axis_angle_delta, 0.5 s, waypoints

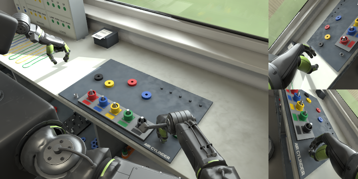R 404 -241 28, -1 -1 -100, 70 71 -1, 9, tips 15 33 124, 24 59 125, 7 56 125, -10 41 62, -21 40 56. L 408 320 159, -1 0 -100, -94 34 1, 31, tips 15 -24 124, 24 -70 125, 6 -70 125, -10 -40 66, -21 -39 60. Base. Camera -62 -485 709, 59 48 -65, 61 -79 -2

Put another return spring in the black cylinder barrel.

right position: 0.0 0.0 1.4; gripper: 0.0; thumb: 0.1 0.6 -0.2; index: -0.1 -0.3 -0.1; middle: 0.0 -0.4 -0.2; ring: 0.0 0.0 -0.4; little: 0.0 0.1 -0.3
left position: 0.0 -0.1 0.1; thumb: 0.0 0.0 0.0; middle: 0.0 0.0 0.0; ring: 0.0 0.0 -0.1; little: 0.0 -0.1 -0.1
base: 0.0 0.0 0.0
